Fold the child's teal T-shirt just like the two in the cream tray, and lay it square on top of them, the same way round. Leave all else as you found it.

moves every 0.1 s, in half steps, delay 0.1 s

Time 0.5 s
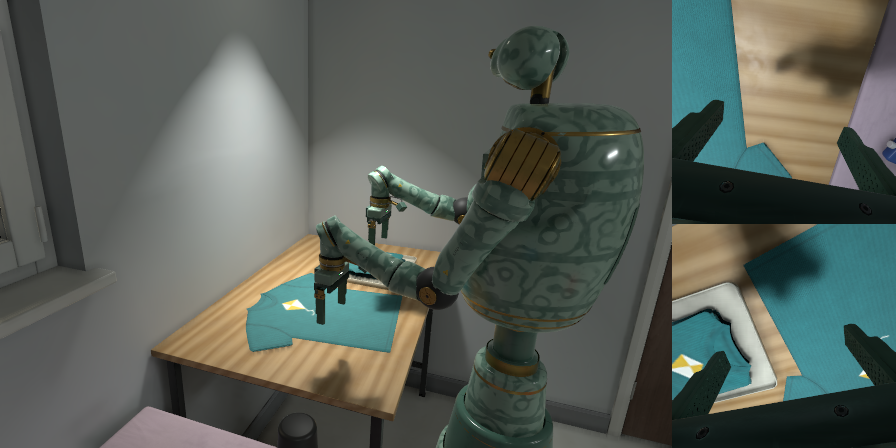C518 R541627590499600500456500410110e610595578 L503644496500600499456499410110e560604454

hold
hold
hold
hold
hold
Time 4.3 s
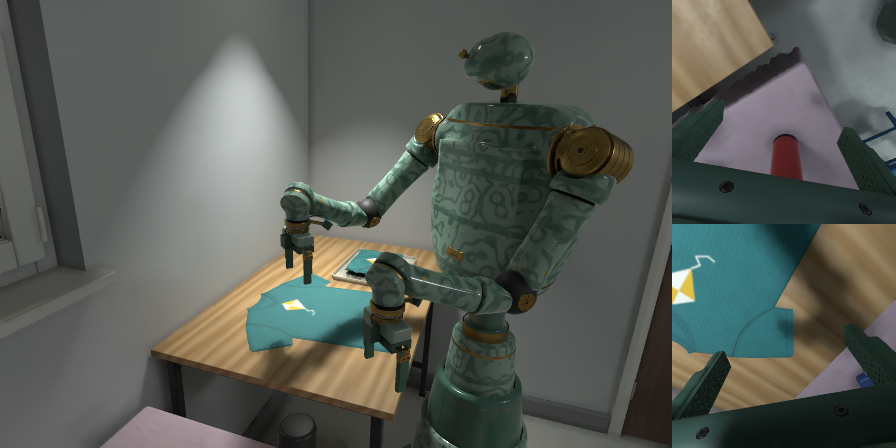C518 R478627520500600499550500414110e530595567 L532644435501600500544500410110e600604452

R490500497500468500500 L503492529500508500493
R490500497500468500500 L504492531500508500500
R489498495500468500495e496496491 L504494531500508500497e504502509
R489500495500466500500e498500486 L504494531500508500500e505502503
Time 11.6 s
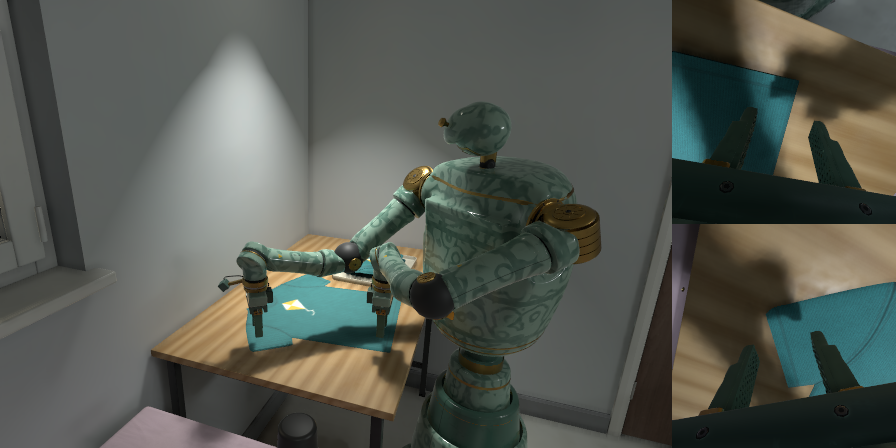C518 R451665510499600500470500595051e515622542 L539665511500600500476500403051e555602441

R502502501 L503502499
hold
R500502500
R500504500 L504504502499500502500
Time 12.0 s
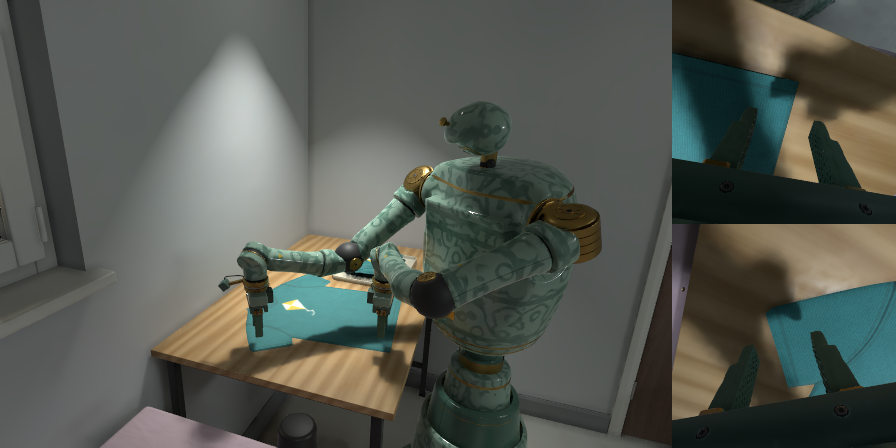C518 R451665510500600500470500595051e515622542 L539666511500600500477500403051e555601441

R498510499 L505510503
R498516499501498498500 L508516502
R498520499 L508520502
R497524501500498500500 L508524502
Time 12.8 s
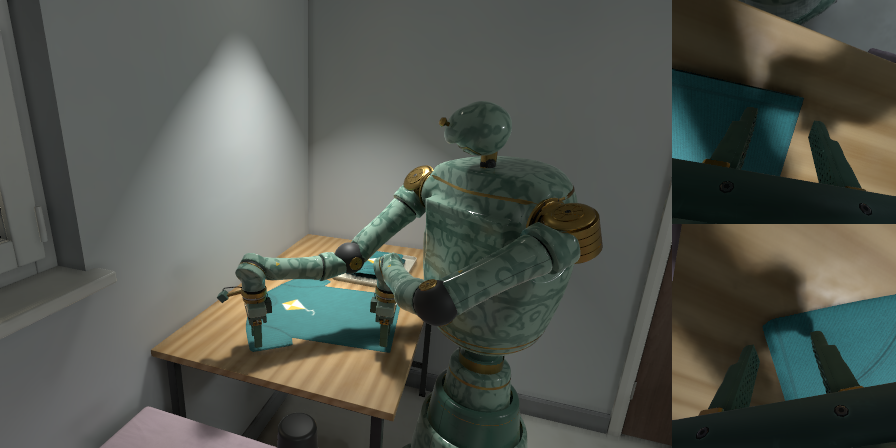C518 R450674510501600500468500595051e516622540 L542673511500600500476500403051e557606442

R501520498 L502522501
R502516501 L502514501
R501512503 L500510500
hold
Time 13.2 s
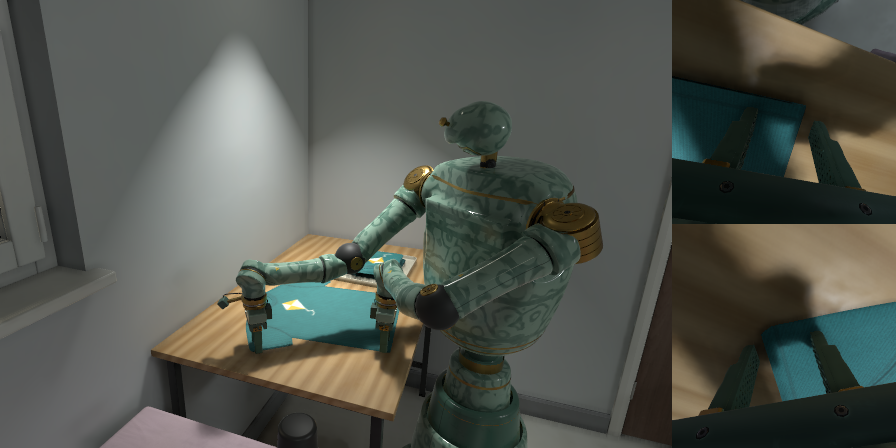C518 R450678510501600500468500595051e516621539 L542678512500600500477500403051e558609443

R500500500
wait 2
R500502500 L501502498
hold
R502502501 L500502500
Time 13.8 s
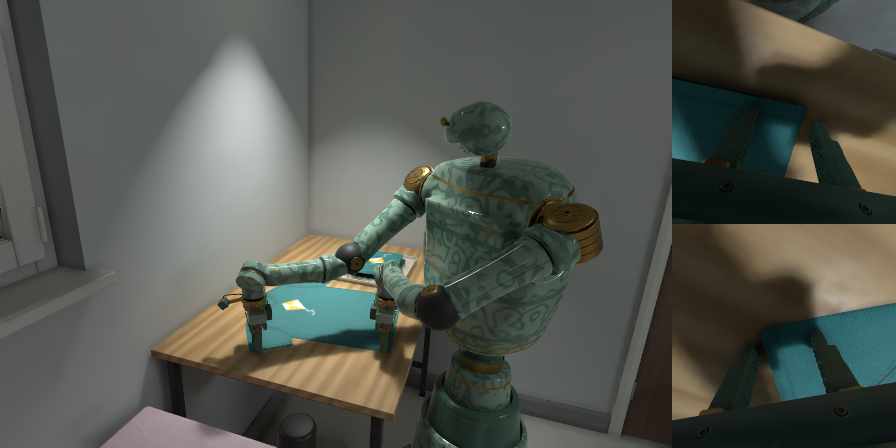C518 R450679510500600500468500595051e516621538 L542679511500600500477500403051e558609443

hold
L502500501
hold
hold
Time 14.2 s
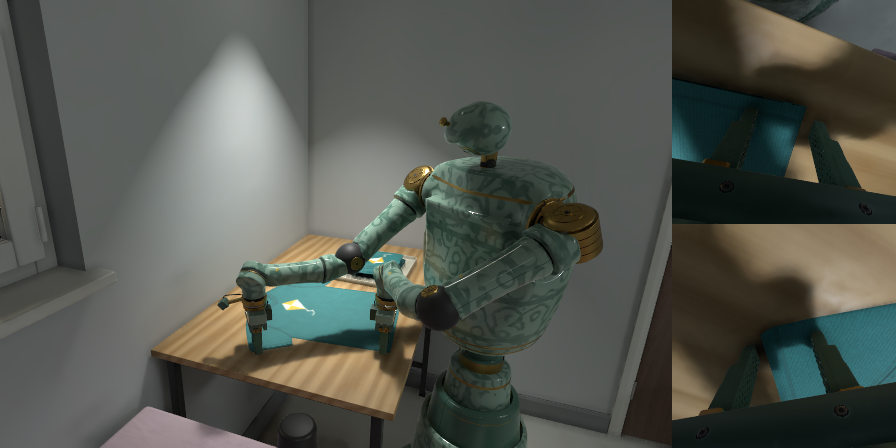C518 R450679510500600500468500595051e516621538 L542679511500600500477500403051e558610443

R502504501 L500502500
L500504500
R502506501
hold
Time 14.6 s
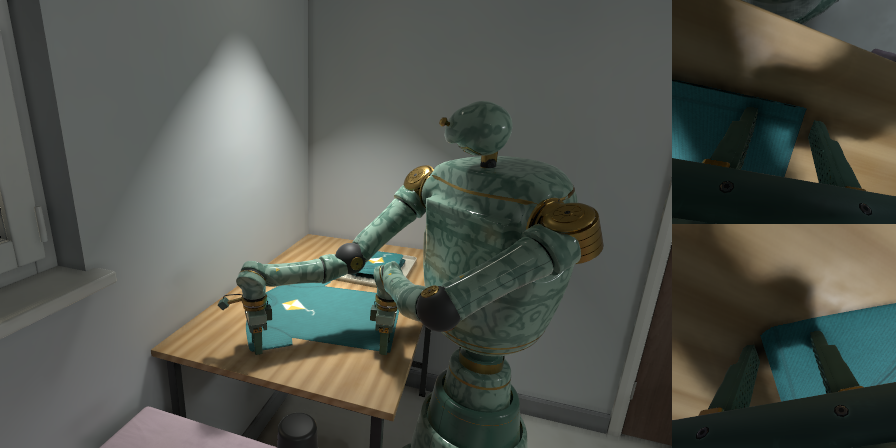C518 R450679510500600501468500595051e516621538 L542680511500600500477500403051e559610443

hold
L500502500
hold
L500502500
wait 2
L500502500
L500504500
hold
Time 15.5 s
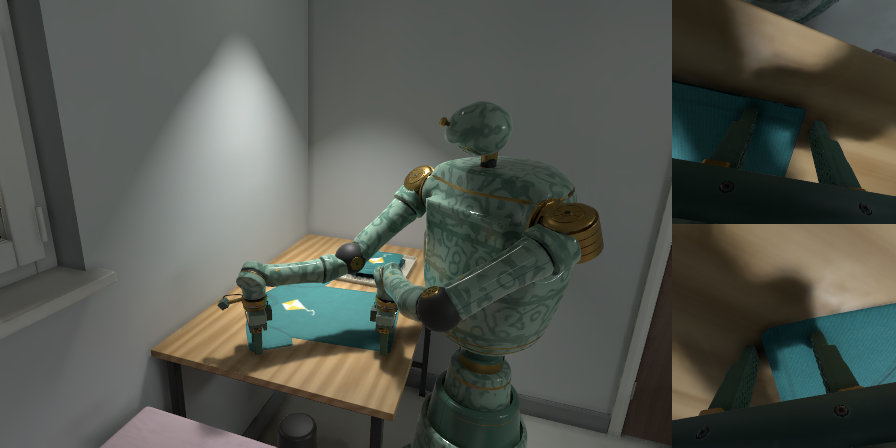C518 R450679510500600501468499595051e516621538 L542680511500600500477500403051e559610443

L500504500
hold
hold
hold
R502504501498500499494 L500504500498500499494
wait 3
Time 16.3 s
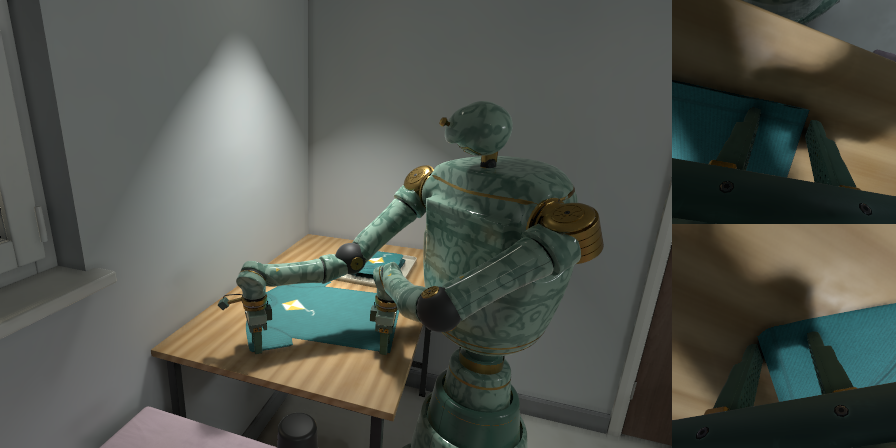C518 R450679510500600501468499595045e516622538 L542680512500600500476500403045e559610443

R503506499498500499493 L498504499499500502495
R503506499498500499495
hold
hold
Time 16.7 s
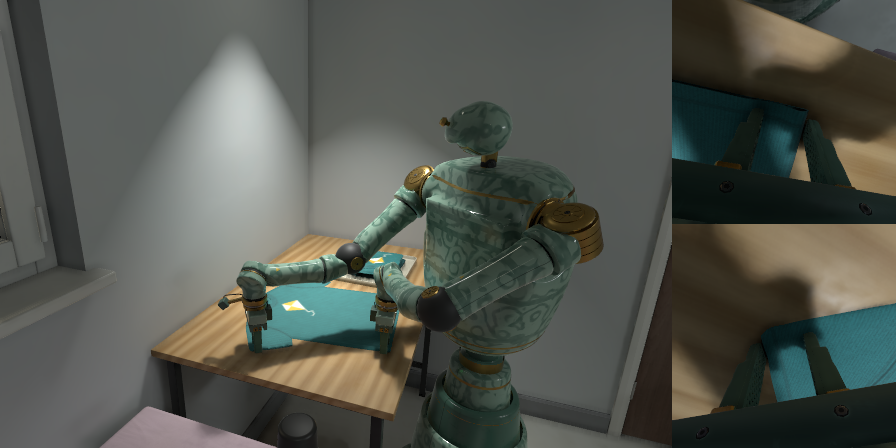C518 R450679510500600500468500595040e517622539 L542680512500600500476500403040e559610443

R502506501499500497493 L499504497498498499493
hold
R502506501500500500490
R501506498500500500500
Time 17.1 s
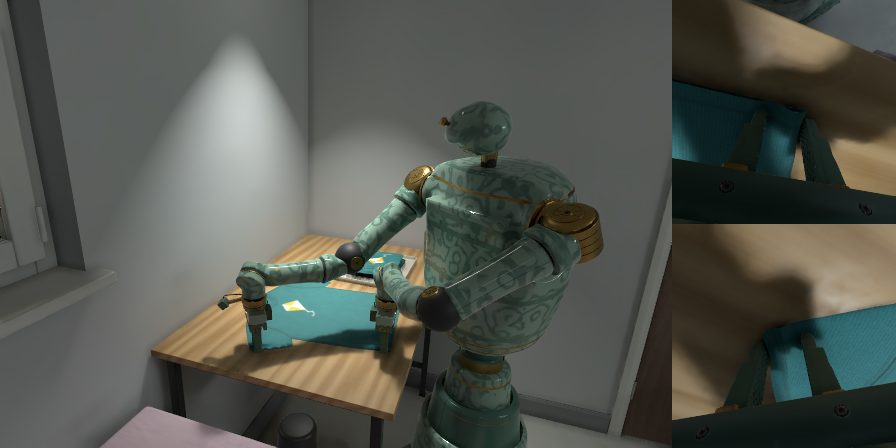C518 R450679510500600500468500595033e516621538 L542680512500600500477500403033e559610443

R501506498498500499510
hold
R503506499
hold
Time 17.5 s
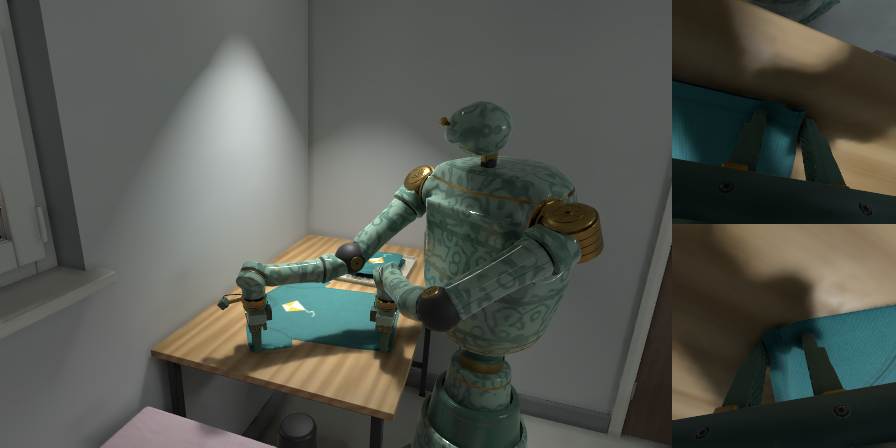C518 R450679510500600500468500595035e516621538 L542680512500600500477500403033e559610443

hold
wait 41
R502506501501500498493 L498504499497500501496
hold
L499504497
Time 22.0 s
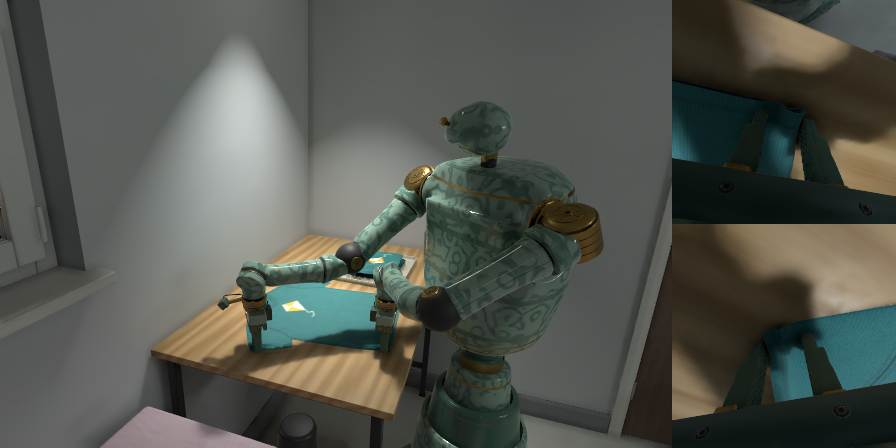C518 R450679510500600500468500595034e516621538 L542680512500600500477500403031e559610443

R503506499498500499500
R503506499498500499495 L499504497500500500494
hold
hold
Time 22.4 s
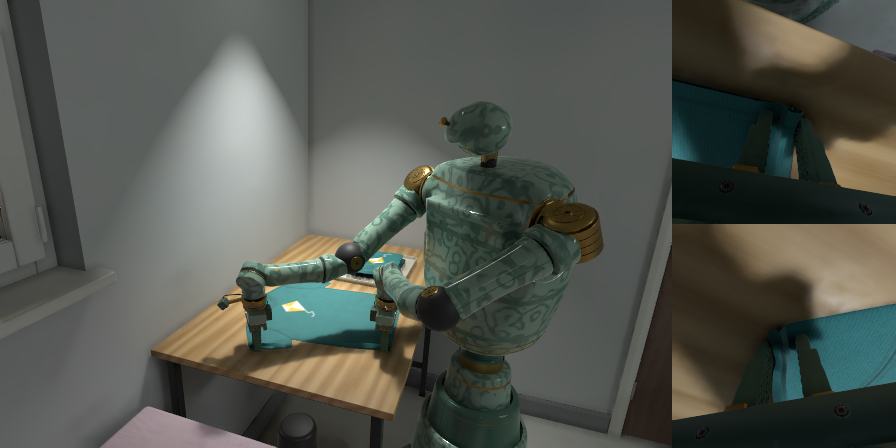C518 R450679510500600501468499595024e516621538 L542680512500600500477500403023e559610443

hold
R503506499498500499495 L499504497497500501495
hold
hold
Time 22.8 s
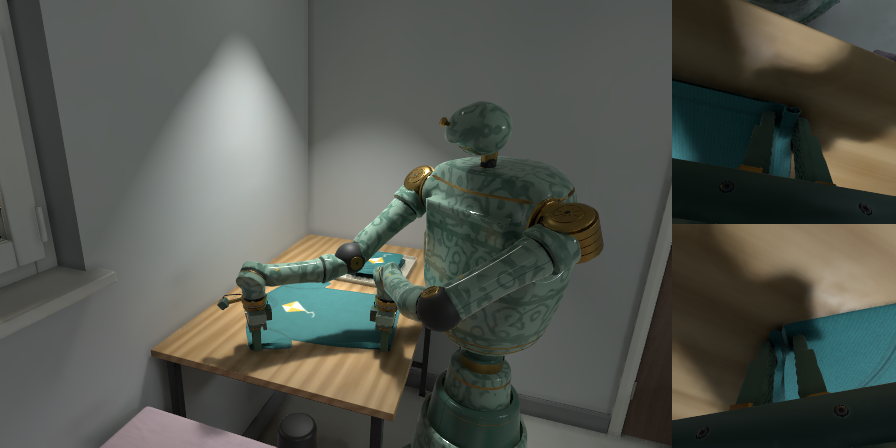C518 R450679510500600501468500595019e516621538 L542680512500600500477500403019e559610443

hold
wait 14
R503506499500500500494 L501504498500500500495
hold
hold
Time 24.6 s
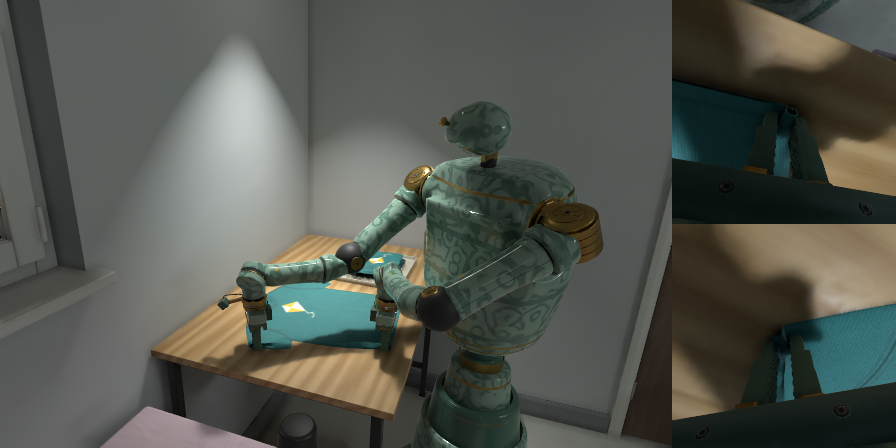C518 R450679510500600500468500595014e516621538 L542680512500600500477500403014e559610443

L498504499
R503506499499500497496 L498504499498500499495
hold
hold
L499504497499500502500
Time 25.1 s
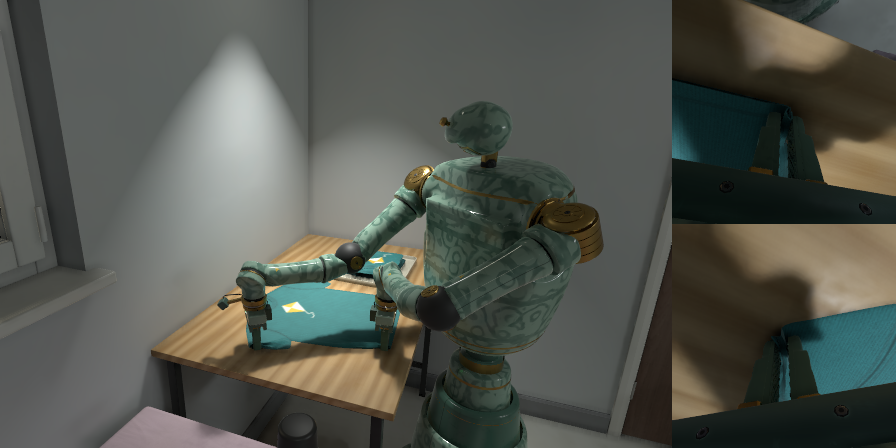C518 R450679510500600501468500595010e516621538 L542680512500600500476500403009e559610443

R503506499498500499496 L499504497499500502497
hold
L501504498500500500503
hold
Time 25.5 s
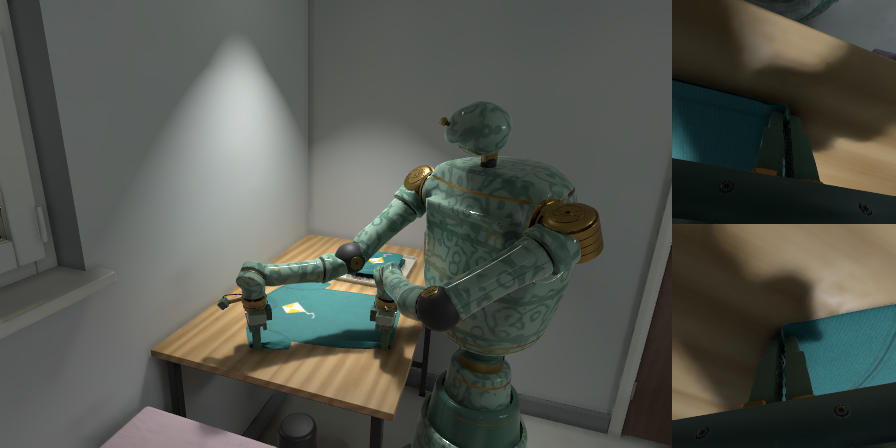C518 R450679510500600500468500595005e516621538 L542680512500600500476500403004e559610443

L500504500500498500495
hold
hold
hold
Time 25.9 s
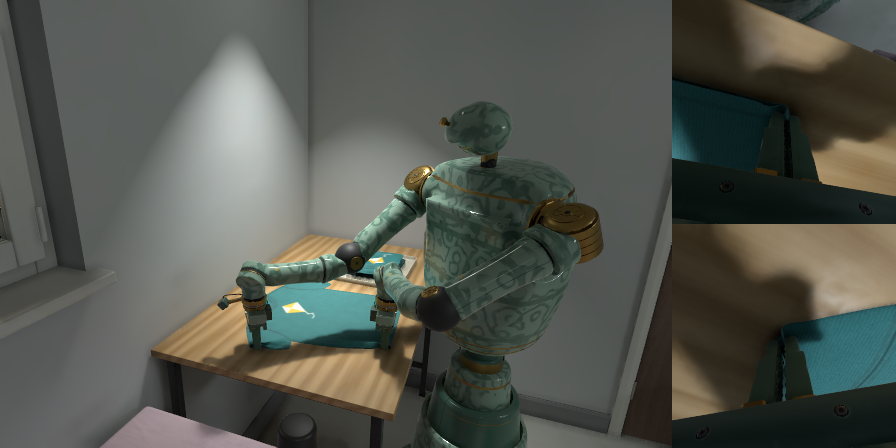C518 R450679510500600500468500595005e516621538 L542680512500600500477500403003e559610443

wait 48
R502502501 L499500497
R502496501 L499494497498502499500
R502488501 L501488498497502501500
R501480503497502501500 L501482498497502501500
R498472504 L502478496497502501500
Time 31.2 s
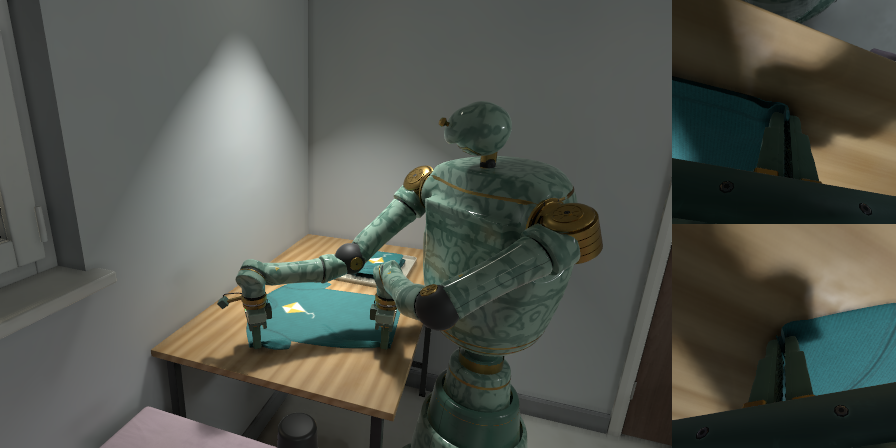C518 R450678510501600500468500595005e516622539 L542678511500600499476499403003e558609443

R498470504497502501500 L500476496497502501500
R498468504496502500500 L500476496496502500500
R500468504495504502500 L500476496495502502500
R498466504495502502500 L500476496495502502500
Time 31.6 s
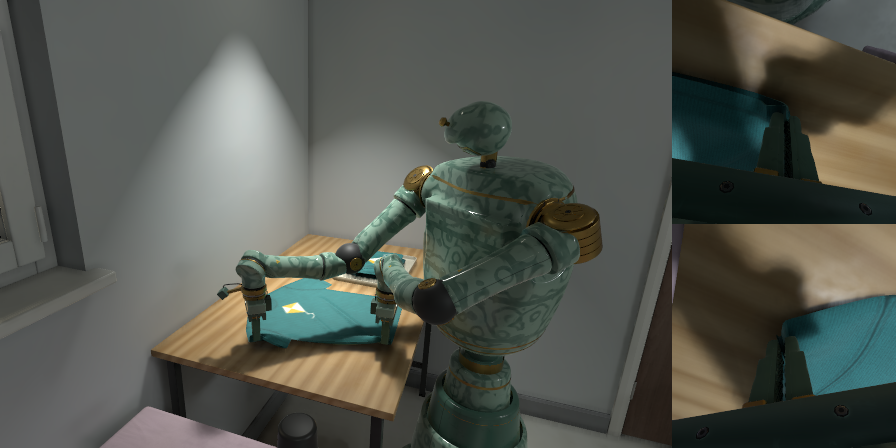C518 R449671511500600497470503595005e516622541 L542674510499600497474497403003e556606443

R498466504495502502500e495500518 L499478493495502502500
R498466504495502502500 L497480492493502501500
R500468504495502502500 L497480492493502501500
R499468506496502500500 L500482491495502502500
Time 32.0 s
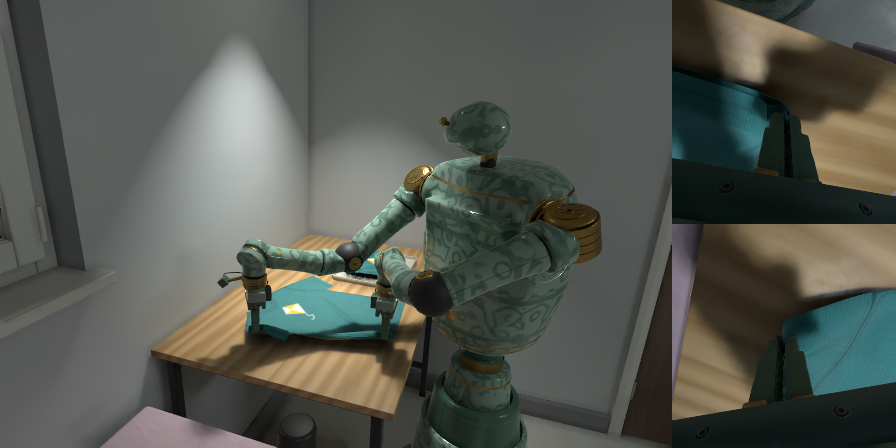C518 R449664512498600493472506596005e516623544 L541669509498600493473492404003e555602443

R499468506496504500500 L498482490495502502500
R500466504495504502500 L497484489495502502500
R500468504495502502500 L497484489495502502500
R499472506496502500500 L498488490495502502500
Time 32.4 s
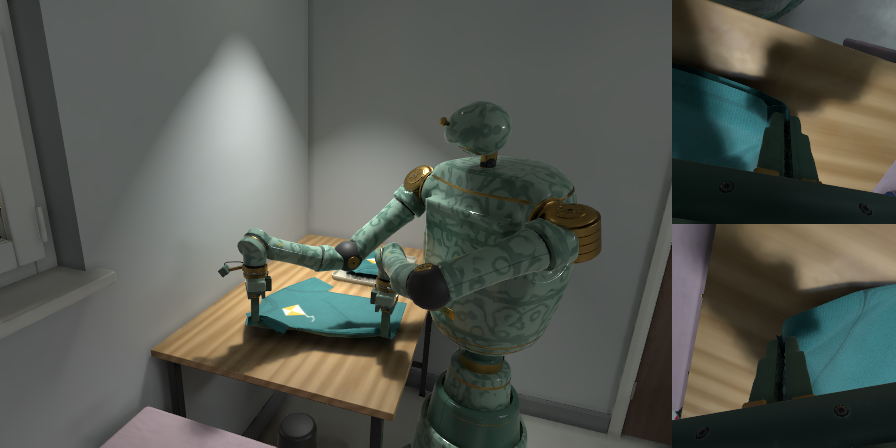C518 R449658513497599490474509596005e515623546 L540666507497599489472489405003e553598443

R498476504496502500500 L497492492496502500500
R499482502 L498494495497502501500
R501486503497500501500 L500496496497502501500
hold
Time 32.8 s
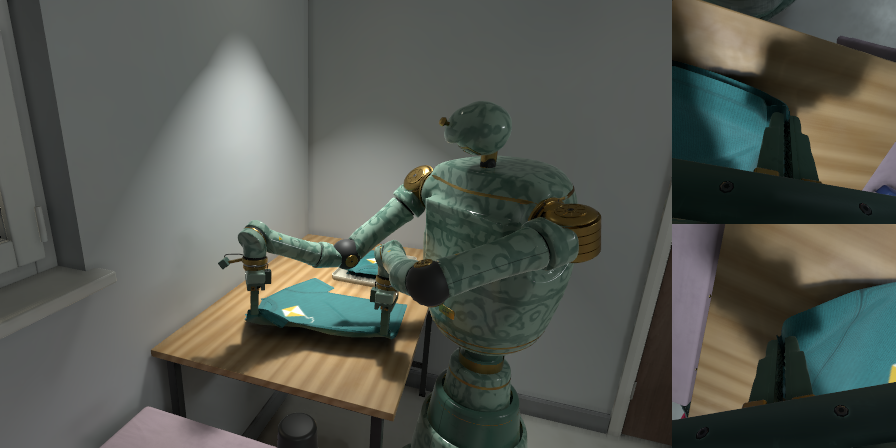C518 R448653514497599487475512596005e514622548 L540664505496599487471486405003e552596443

L500498500
R500500500
hold
hold
hold
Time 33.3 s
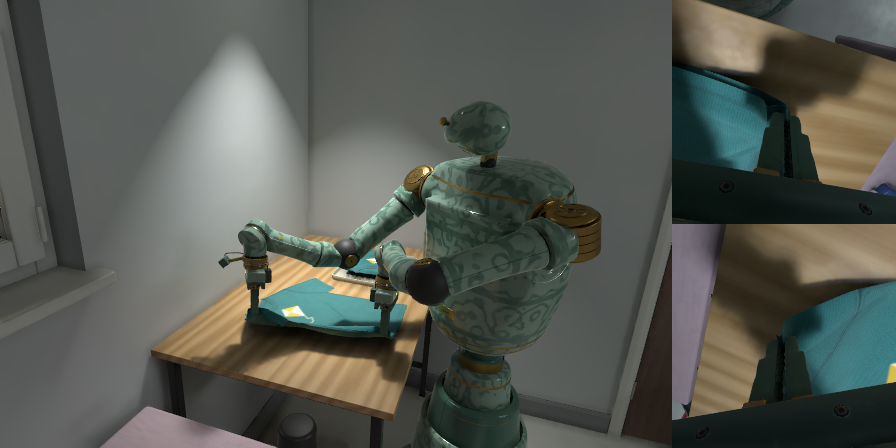C518 R448653514497599487474512596005e513622549 L540664505496599486470486406003e552595443

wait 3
R500492500 L501494498
R500480500e505482489 L501482498e498462504
R502466501e511464479 L500468500e498432508
R503452499e515450476 L502456501499500502500e501418512
R504446500e511448479 L504448502e502418510
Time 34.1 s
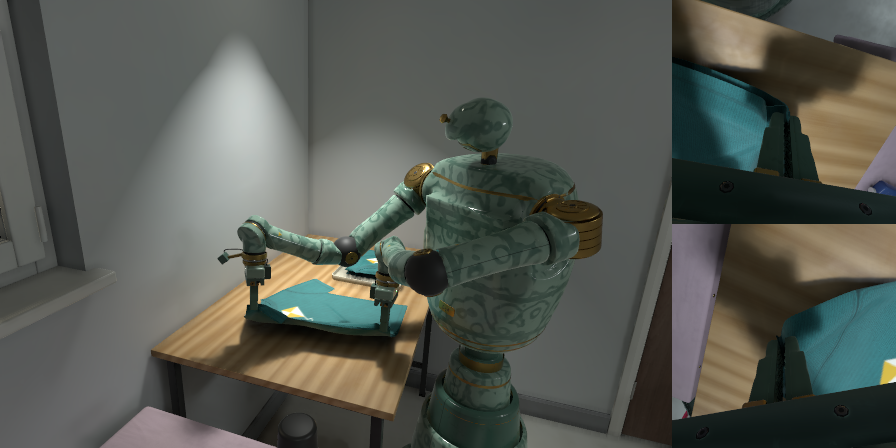C518 R448649514497599486474512596005e514618547 L540660505496599486470485406003e552588443

R500446500e509446482 L500448500e503422508
R500454500e509448482 L500454500e505434507
R500458500e510450485 L501458498e506442505
R502462501e509452487 L503460499e506448505
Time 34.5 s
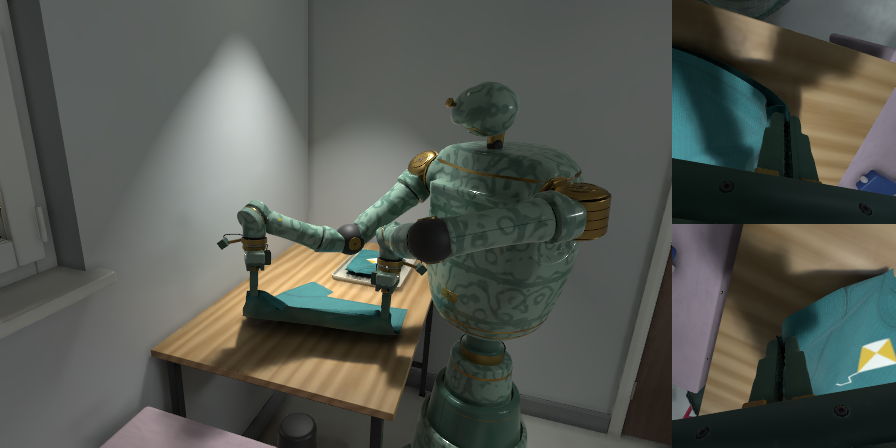C518 R448638514497599486474512596005e516607543 L540650505495599486470485406003e552572445

R500460500e508452488 L502460501e506446505
R500460500e509452487 L500462500e505448507
R500460500e508452488 L500460500e506448505
R502460501e508452488 L502460501e506450505
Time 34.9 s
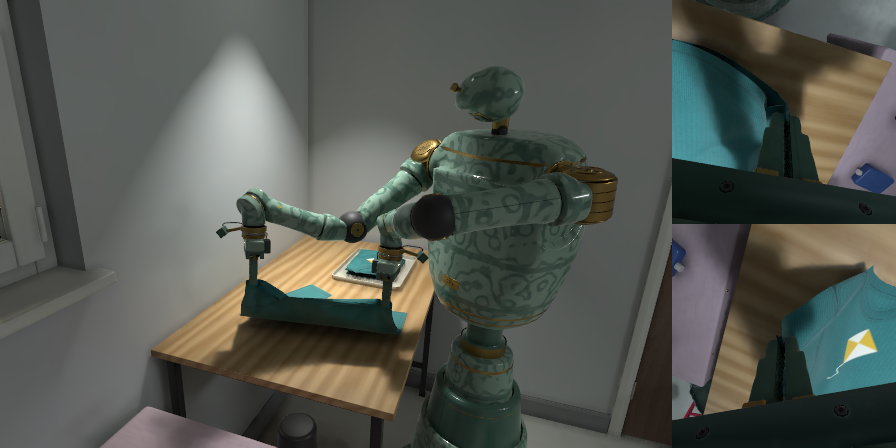C518 R448630514497599487474512596005e517596540 L540641505495599486470485406003e553561447

R502460501e508450488 L502460501e506448505
R500458500e507448486 L500458500e506446505
R500460500e507448486 L500460500e504448505
R501464498e507450486 L502462501e504448506
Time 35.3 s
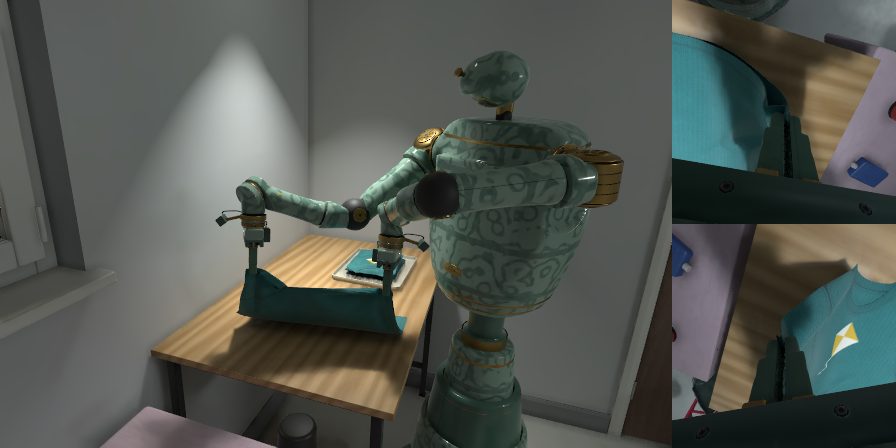C518 R448622514497599486474512596005e519586537 L540633505495599486470485406003e554550448

R502468501e508450484 L503466499e505452507
R502476501e508454484 L500476500e504458509
Re506474488 L500490500501500498500e501476507
R501498498
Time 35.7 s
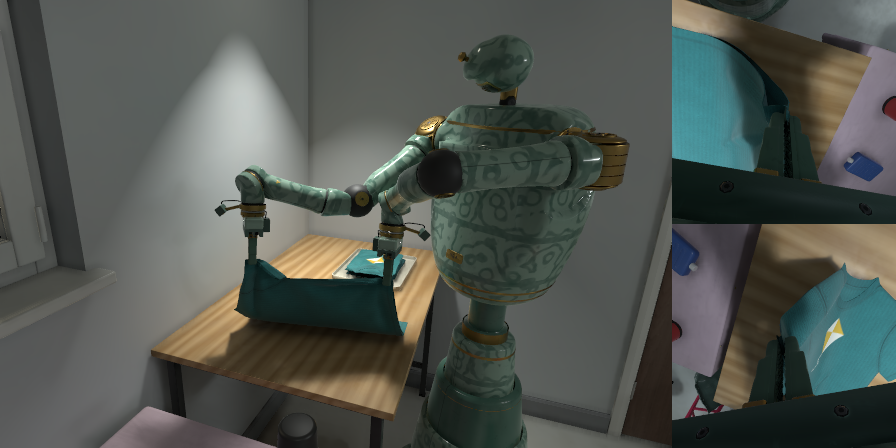C518 R448615514497599486474512596005e520575534 L540626505495599486470485406003e555540449

L501500498500500500500
hold
hold
hold
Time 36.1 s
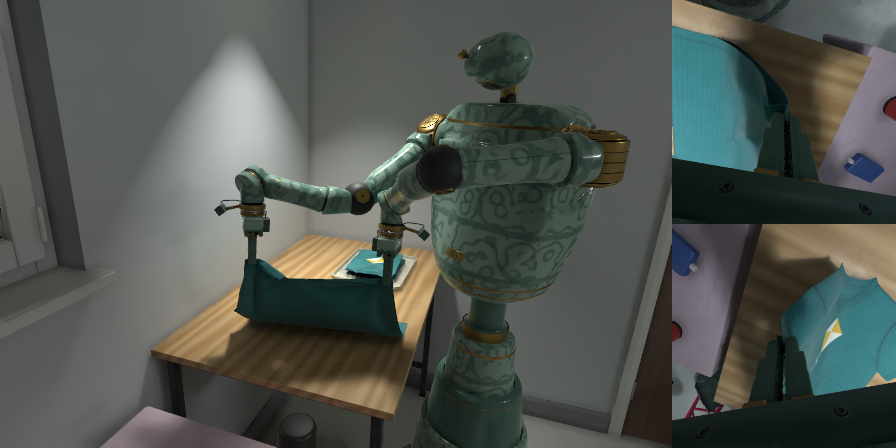C518 R448616514497599487474512596005e521575533 L540626505496599486470486406003e555539450

hold
R500492504499502502500 L498494495497502501500
R498486508496504503500 L495490488495504502500
R499476511494508504500 L492484480494506504500
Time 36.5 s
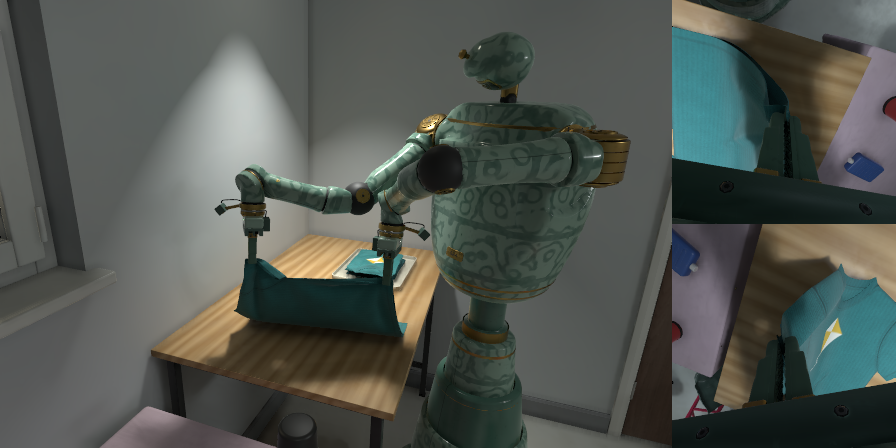C518 R448615514496599486475512596005e521575533 L540626505495599486470485406003e555539450

R499470515492510503500 L491480473491508504500
R500460518491510504500 L486474466488510505500
R501456521488512505500 L483472462488512505500
R500452522487514507500 L481468459487514507500
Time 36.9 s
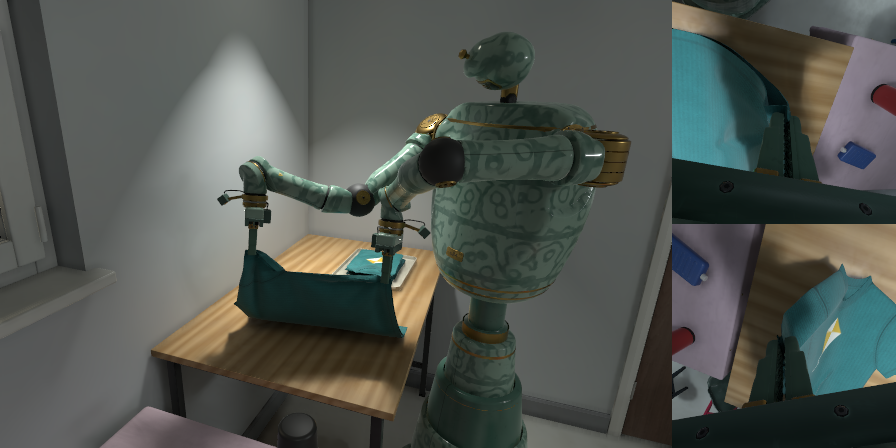C518 R448609517493598481480517597005e521576535 L538622499492598481465479409003e555535448

R501454521487514507500 L483468460486514506500
R503454520487514507500 L483466460486512506500
R505454521486514506500 L482466461486514506500
R505454521486514506500 L482466461486514506500
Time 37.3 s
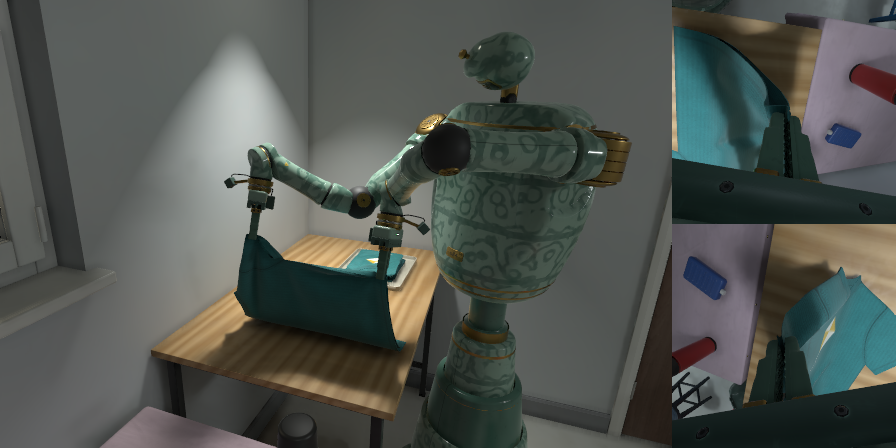C518 R448601521486596475488524596005e522578536 L534617492486596474459471414003e556528445

R505454521488512505500 L482466461486514506500
R506454519487512507500 L481464463487512507500
R507456517487514507500 L482464466487514507500
R509458518489516508500 L482464466486514509500
